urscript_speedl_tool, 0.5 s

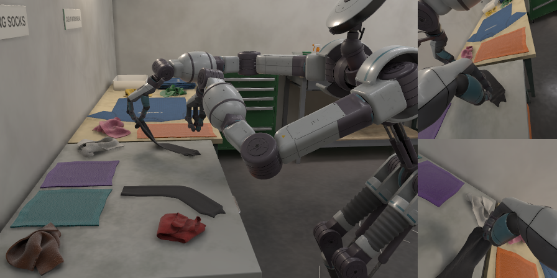R -318 459 1754, 1 100 0, -100 1 -4, 0, tips 22 52 151, 30 68 154, 6 67 153. L -46 460 1630, 0 100 -1, 62 -1 -79, 0, tips 21 -52 153, 30 -67 154, 6 -65 154. Base. Camera 1394, 0 30 95, 100 -1 0

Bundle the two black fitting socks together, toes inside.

speedl(in_tool([0.000, 0.000, -0.001, 0.00, 0.00, 0.00]), a=5) # right
rq_move(255) # right
set_thumb([0.000, 0.000, 0.000]) # right
set_index([0.000, 0.000, 0.000]) # right
set_middle([0.000, 0.000, 0.000]) # right
speedl(in_tool([-0.014, -0.047, 0.065, 0.00, 0.00, -0.23]), a=5) # left
rq_move(237) # left
set_thumb([-0.001, 0.019, 0.000]) # left
set_index([0.000, -0.014, 0.001]) # left
set_middle([0.000, -0.013, 0.000]) # left
set_base([0.000, 0.000, 0.000])
